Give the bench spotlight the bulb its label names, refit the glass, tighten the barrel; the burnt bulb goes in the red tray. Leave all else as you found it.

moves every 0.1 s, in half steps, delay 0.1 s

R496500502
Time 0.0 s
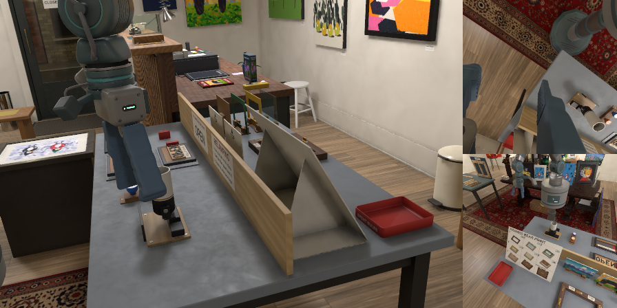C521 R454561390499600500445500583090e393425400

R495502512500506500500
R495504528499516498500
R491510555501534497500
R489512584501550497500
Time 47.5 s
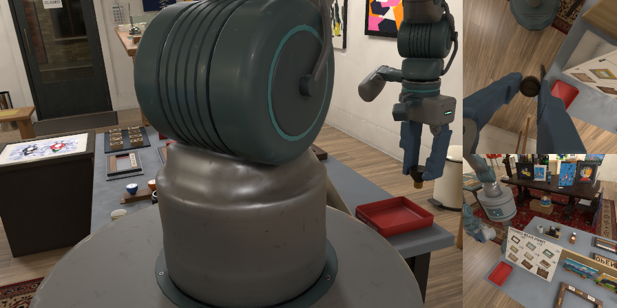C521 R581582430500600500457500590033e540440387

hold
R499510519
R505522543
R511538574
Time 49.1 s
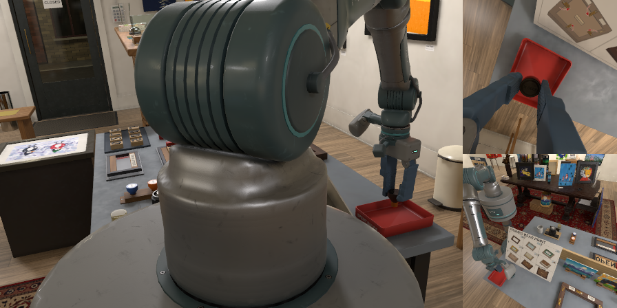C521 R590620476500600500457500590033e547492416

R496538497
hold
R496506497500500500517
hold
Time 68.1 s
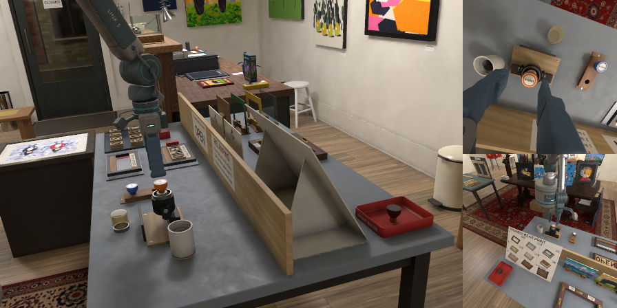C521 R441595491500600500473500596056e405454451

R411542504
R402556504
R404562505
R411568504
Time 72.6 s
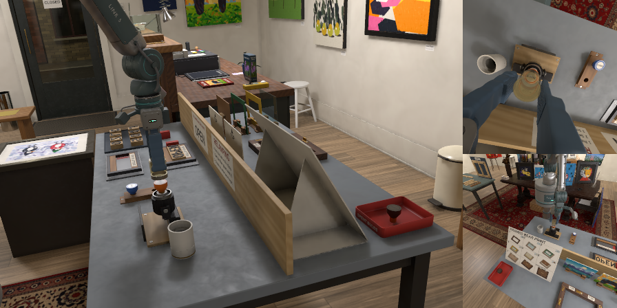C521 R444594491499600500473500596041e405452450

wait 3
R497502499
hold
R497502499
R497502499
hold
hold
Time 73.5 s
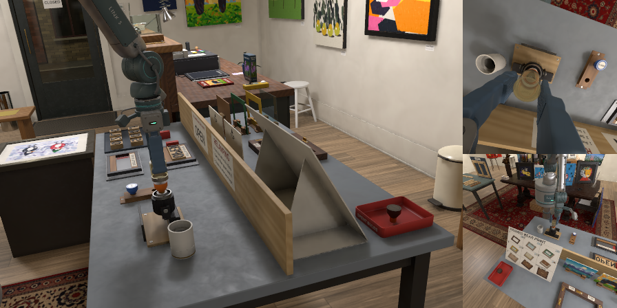C521 R444595491500600500473500596041e405453451

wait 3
R496506497
R496512497
R496524497
R497532499
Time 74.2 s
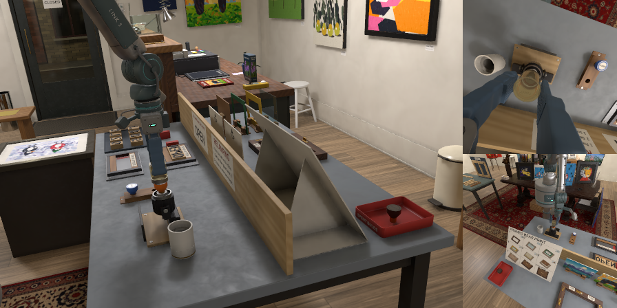C521 R443596491500600500473500596041e405454451

R497538499
R500538500
R499530498
R499520498
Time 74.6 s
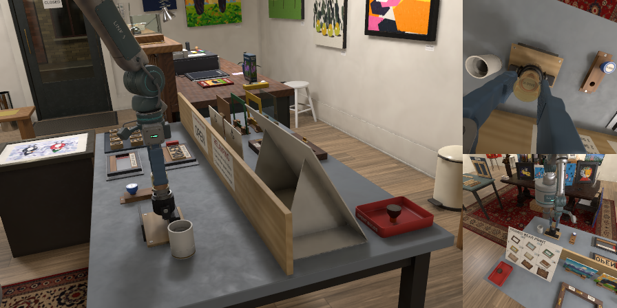C521 R443604491500600500473500596041e408459453

R499510498
hold
hold
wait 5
R499506498
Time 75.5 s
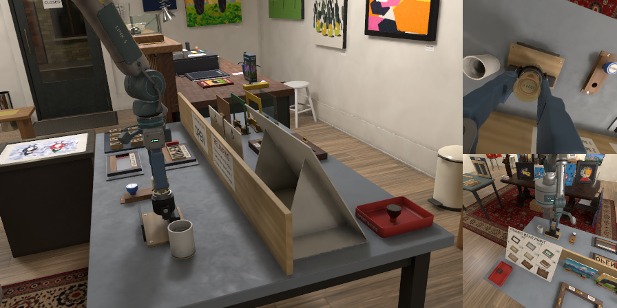C521 R443605491500600500473500596041e408461454

R499510498
R499510498
hold
hold
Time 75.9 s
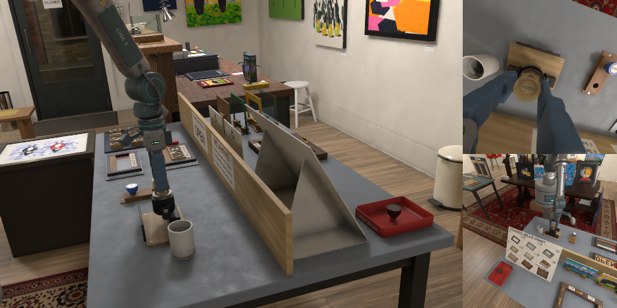C521 R444607491500600500473500596041e409462455

hold
R497500499500500500515
hold
hold
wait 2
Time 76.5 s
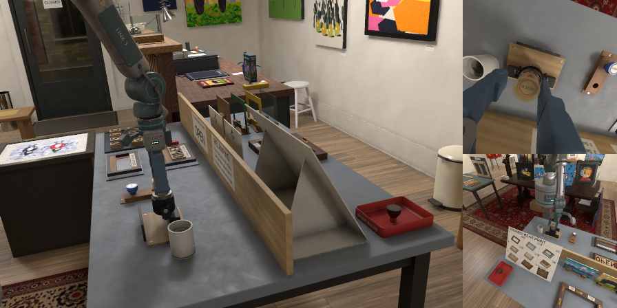C521 R443607491500600500473500596056e409462455

hold
R497496499
R497484504
R496464505
R497442504
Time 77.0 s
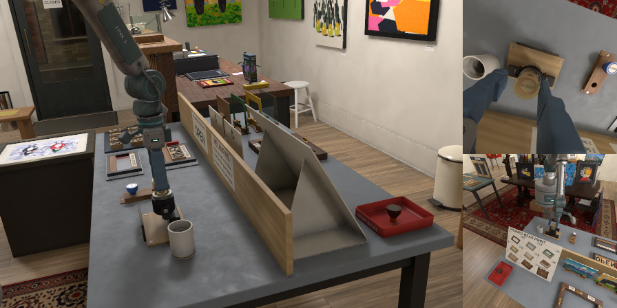C521 R443605491500600500473500596056e408461454

R498430496500494500500
R500432488500482500500
R501456472500462500500
R501490456500436500500
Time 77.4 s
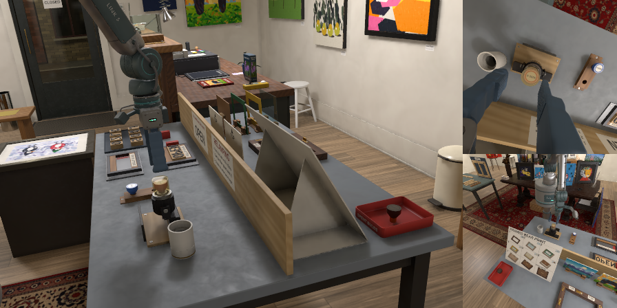C521 R443591490500600500465500594056e404452450

R503516439500416500534
R504526429499404498500
R506528419499400498500
R507530414497398499500
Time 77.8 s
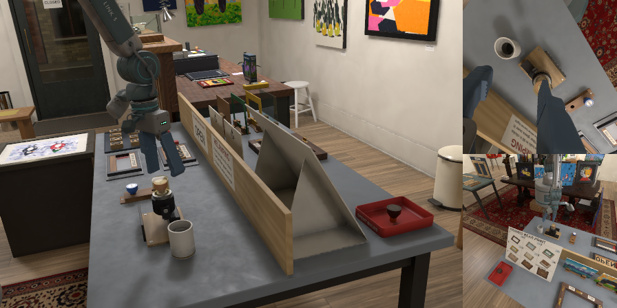C521 R444594478500600501418500558089e406449445

R514530410497398499500
R518530408497398499500
R520536411497406499500
R518544421497418499500
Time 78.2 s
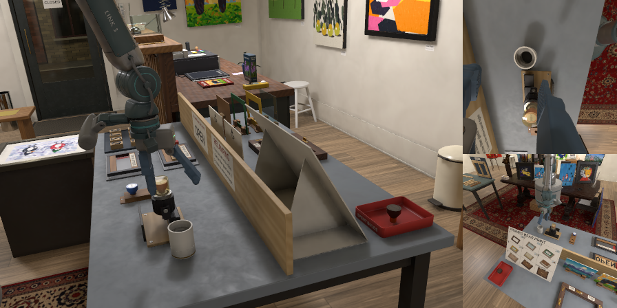C521 R447600460500600501400500491090e413449438

R515550444498442501500
R508548468498468501500
R503536489499488498500
hold
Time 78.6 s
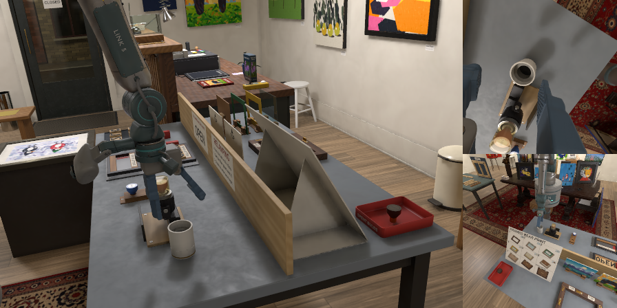C521 R450609450499600500410499456090e421455433

R496504500
hold
hold
hold
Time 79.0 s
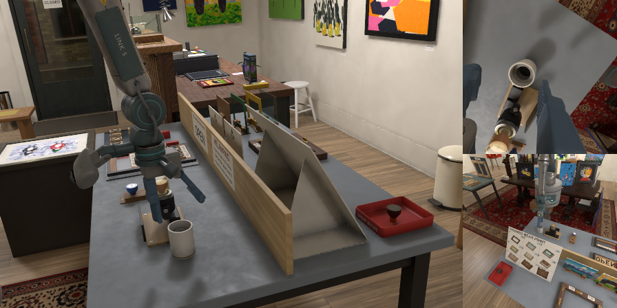C521 R450610450500600500410500456090e422457434

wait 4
R499518503
R503538505500500500490
R505566504
R506580503
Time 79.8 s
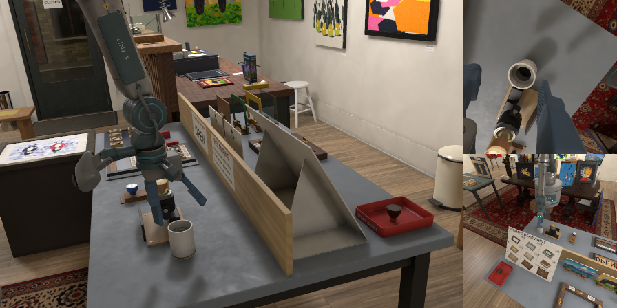C521 R450613451500600500410500456090e423460435

R503578501
R503560501
R503540501
R504524503
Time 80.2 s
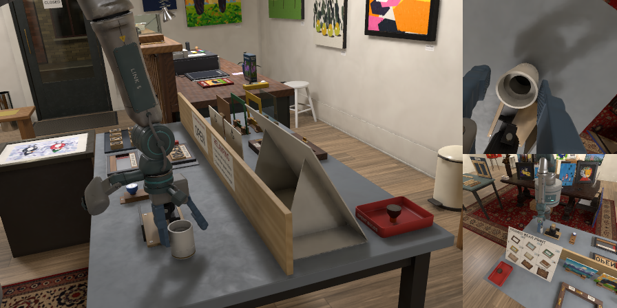C521 R452628451499600500410499456080e429473438

R504512503
hold
hold
R498500501500500500465
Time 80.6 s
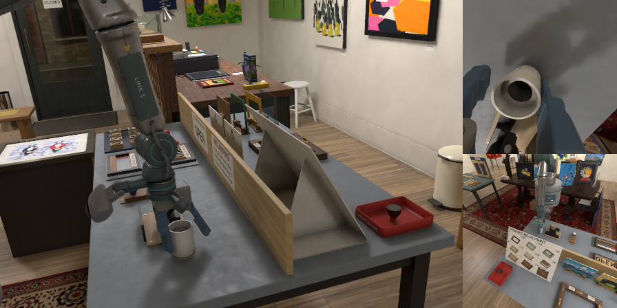C521 R453631452500600500410500456080e430476439

hold
hold
hold
hold
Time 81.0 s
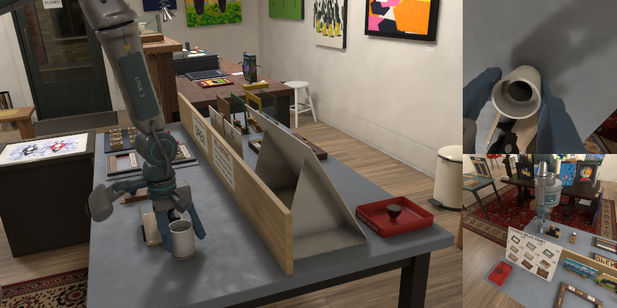C521 R453631452500600500410500456065e430476439

hold
R497486499
R496468500
R496438502500498500500
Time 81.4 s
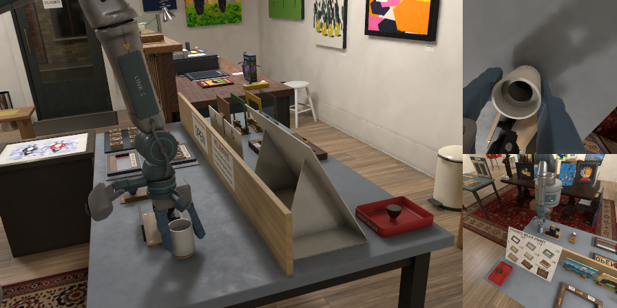C521 R453629452500600500410500456064e430475439

R495414503500494500500
R495398507500482500500
R492396514500468500500
R489402526500448500500
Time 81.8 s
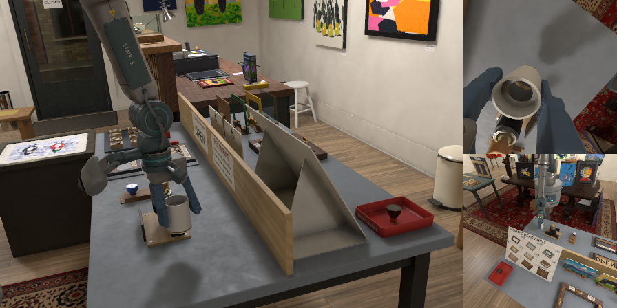C521 R452612453500600500414500449064e424461436

R486410537500428500500
R486428549499412498500
R485446556499402498500
R488462561499398498500
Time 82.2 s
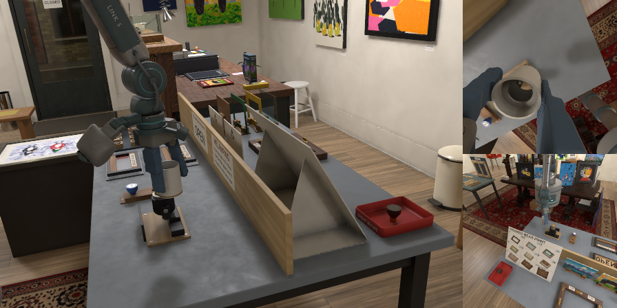C521 R450595461500600500452500412064e414448435

R490470565500400500500
R490476565500406500500
R490484560500416500500
R491506546502438499500
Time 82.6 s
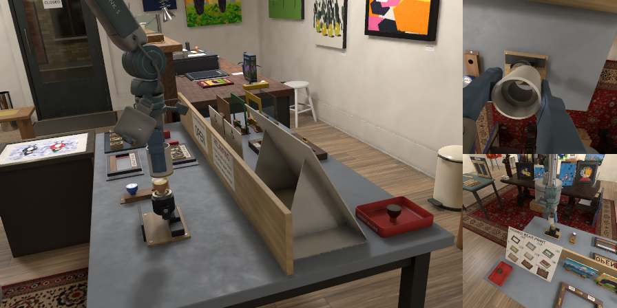C521 R448589474500600499518499402064e408446440

R493530529502462499500
R497544511502482499500
R499546503
R499544498
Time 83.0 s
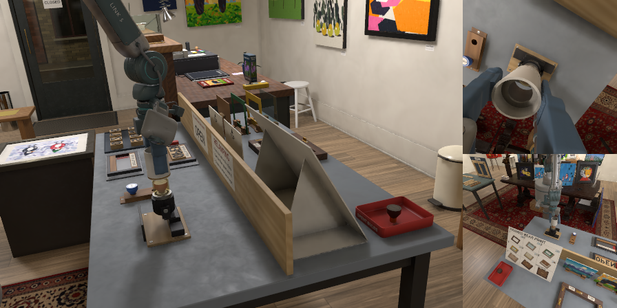C521 R448595479500600500542500409064e408450444

R497544499
R497538499
R497532499
R499518498
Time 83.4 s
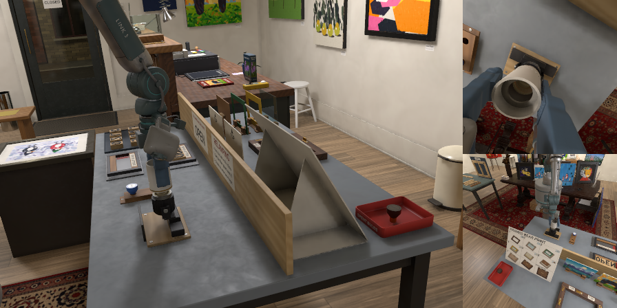C521 R448603479500600500542500409064e411456447

hold
hold
R497500499
hold
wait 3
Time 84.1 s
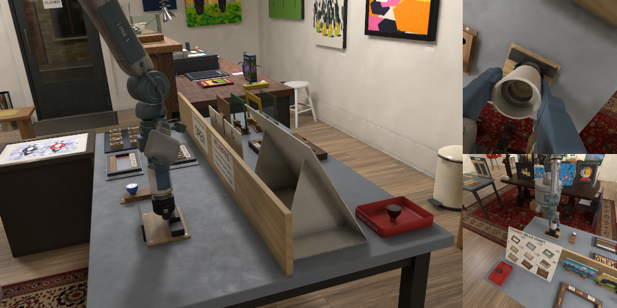C521 R448604479500600500542500409064e412458448

hold
R496504497
R496506497
R498512496
R499514498
hold
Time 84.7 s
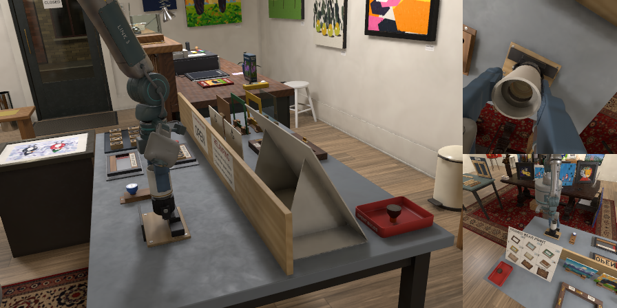C521 R448606479500600500542500409064e412459448

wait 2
R497504499
R497502499
R496502497
hold
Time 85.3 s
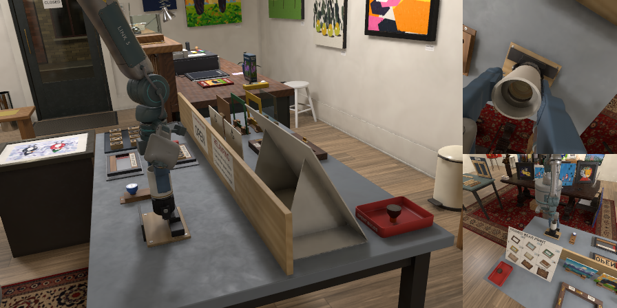C521 R448606479500600500542500409064e413459448

R496502500
R496504502
R498504501
R502504499
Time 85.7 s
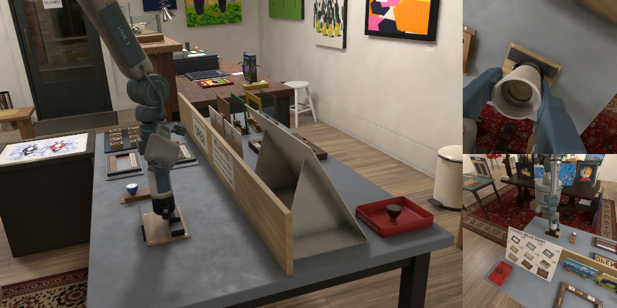C521 R448606479500600500542500409064e413459448

R500500496
R499500494
R497502495
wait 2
R498504496
hold
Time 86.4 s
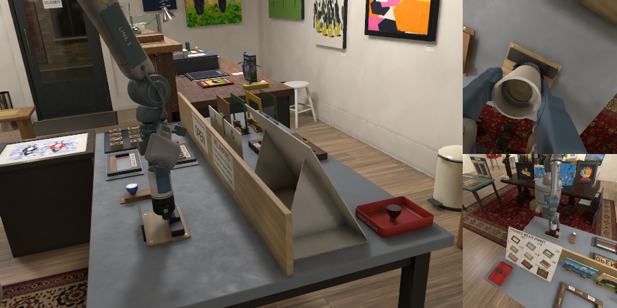C521 R448607479500600499542500409064e413459449

hold
R490504494503530501500
R482504492503562501500
R474502494503592501500
R471502498503608501500
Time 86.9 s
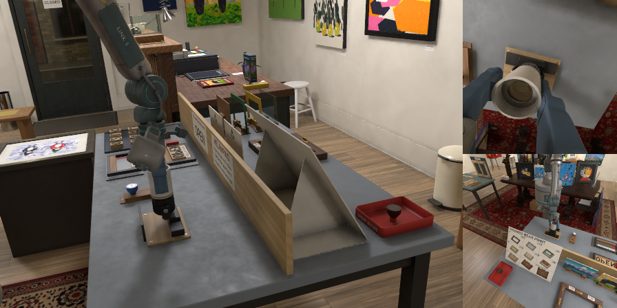C521 R446607479500600499515499401064e412459449

R468502504503618501500
R469502510503620501500
R472502515504620503500
R477502520505620502500
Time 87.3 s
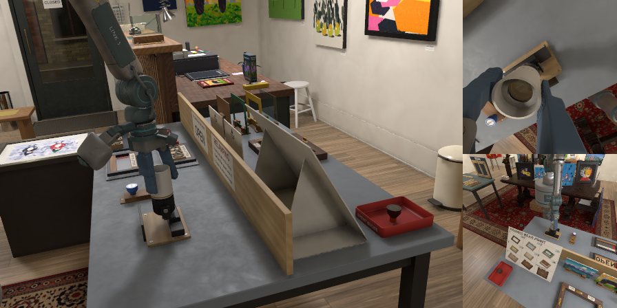C521 R441607480501600498438499422064e409458451

R481502524505620502500
R488502527506620499500
R495502528506620499500
R500502530506620499500
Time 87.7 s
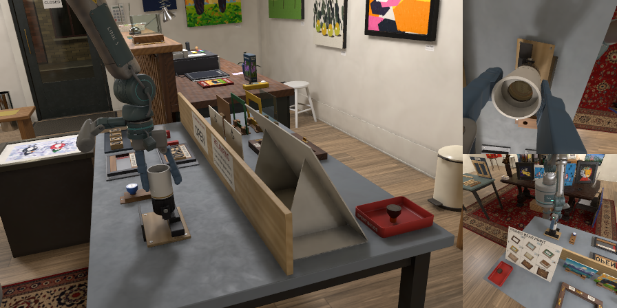C521 R438607485499600498400499494064e407459453

R508502527505620497500
R514502525504622498500
R518502520503622496500
R522502515503620496500
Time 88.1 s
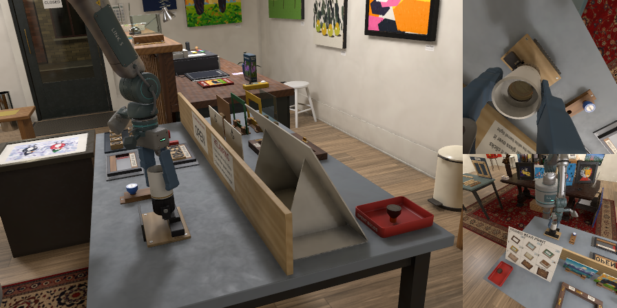C521 R440607491499600499430500571064e407461455

R525502509503620496500
R529502502501620497500
R528502496501620497500
R529502491499620498500
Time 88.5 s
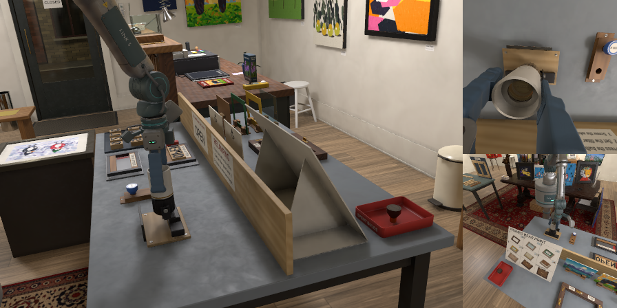C521 R445607493499600500506500600064e409463455

R525502484499622498500
R522502479499622498500
R518502474499620498500
R511502471499616498500
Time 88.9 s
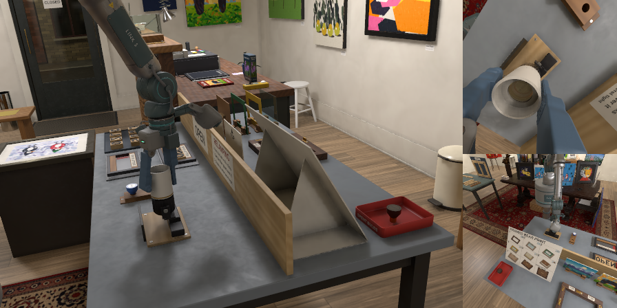C521 R451607490499600501579500561064e412464453

R505502472498602501500
R501502477498582501500
R498502485498546501500
R498502492498518501500
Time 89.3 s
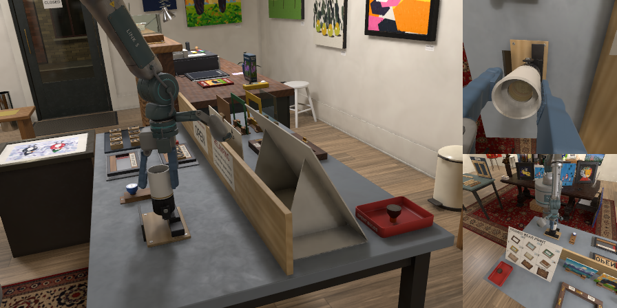C521 R452607486500600501600500499064e414463451

hold
hold
R496502497498498501512
hold
hold
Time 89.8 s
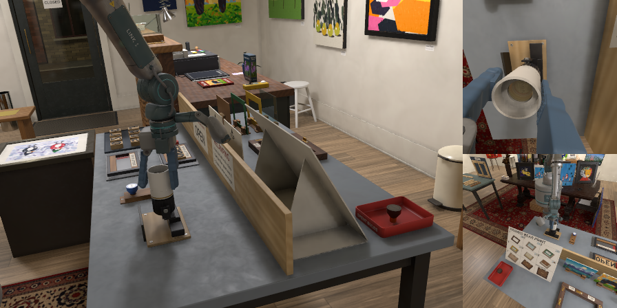C521 R452607486500600500600500495064e414463451

hold
R497502499500498500500
R501500502500490500500
R506500506500476500500
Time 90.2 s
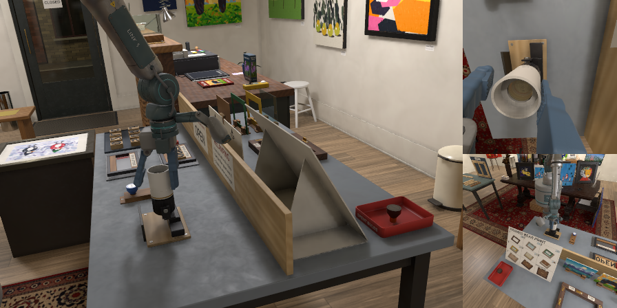C521 R452607485500600500600500496076e414463451

R503500514500448500500
R495500521500422500500
R487500526502400499500
R480500527501386497500
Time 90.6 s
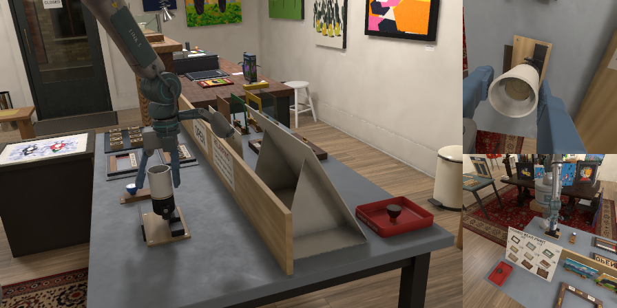C521 R453607488499600499596501529076e414464452

R477500524501380497500
R472500520500380500500
R468500513500380500500
R464502506500380500500
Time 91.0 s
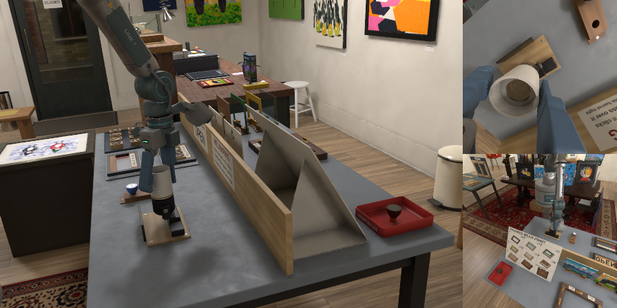C521 R449607493500600499545500589076e411464455

R464502497500380500500
R465500490500380500500
R468500483500380500500
R472500479500380500500
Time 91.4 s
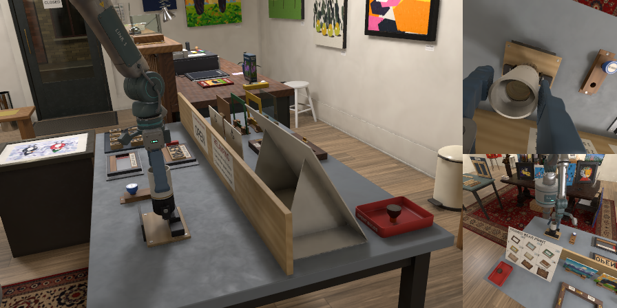C521 R442607493501600500463501593076e407462456

R478502473498380501500
R483502468498380501500
R491502466498380501500
R497500465500380500500
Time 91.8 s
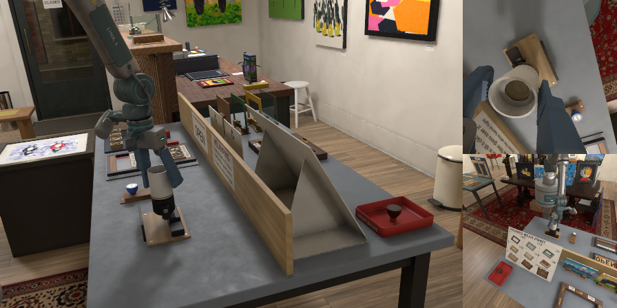C521 R437607489501600500406500534076e406459455

R504500466500380500500
R508502466497380499500
R518502470497380499500
R522502474499382498500
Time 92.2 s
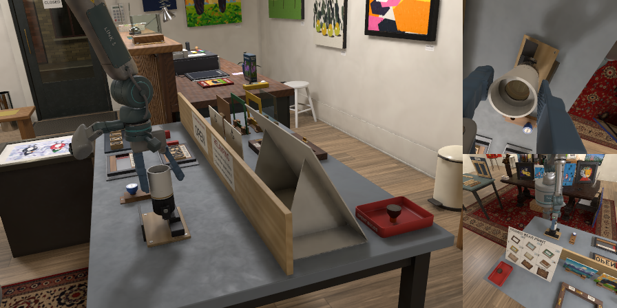C521 R438607482500600501412500452076e408457452

R523500480499390498500
R522500486499406498500
R515500498499436498500
R509502504499466498469
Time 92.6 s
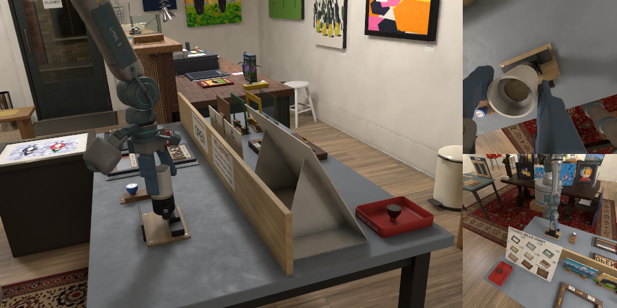C521 R442607478500600501470501405076e411458449

hold
R498502501
hold
R496500497500500500500
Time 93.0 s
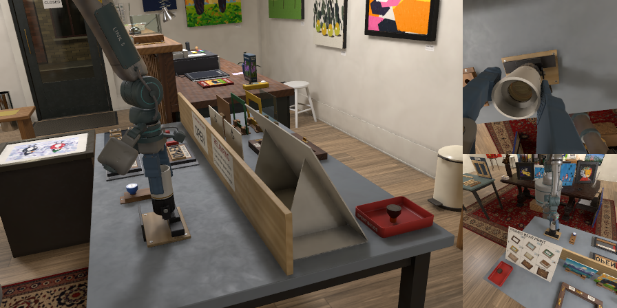C521 R444607479500600500485500401066e411458449

hold
R496500497503504501500
R490502499503528501500
R482502501503558501500
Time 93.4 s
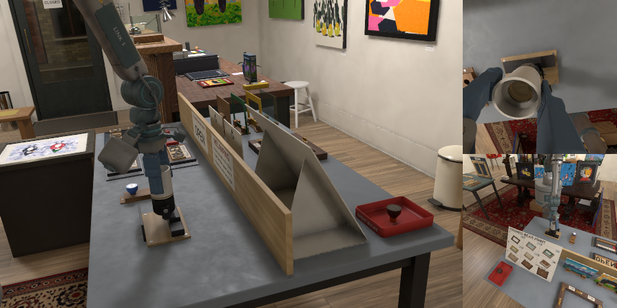C521 R444607479500600499484499401064e411458449

R476502506503588501500
R475502512503606501500
R476502518503614501500
R479502523504616500500
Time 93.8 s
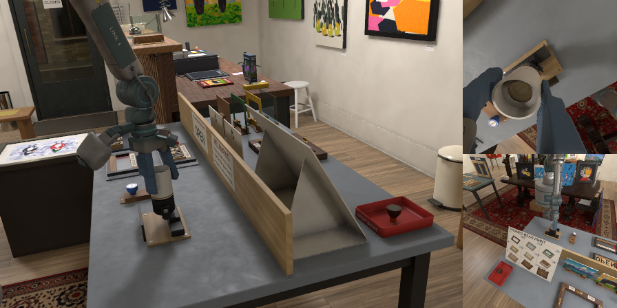C521 R440607480500600499435499424064e409458451

R485502527504616500500
R490502528504618500500
R498502529504618500500
R502502529504616498500
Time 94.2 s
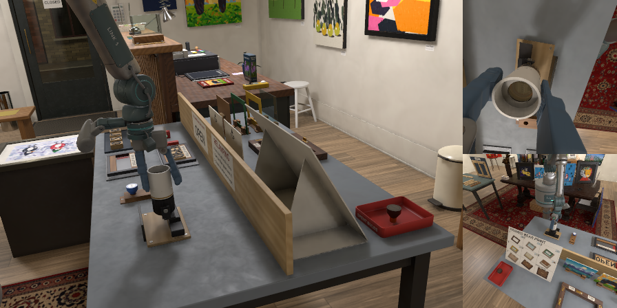C521 R438607485499600498400499496064e407459454

R510502526504614498500
R515500524504616498500
R521500521503616496500
R525500516503616496500
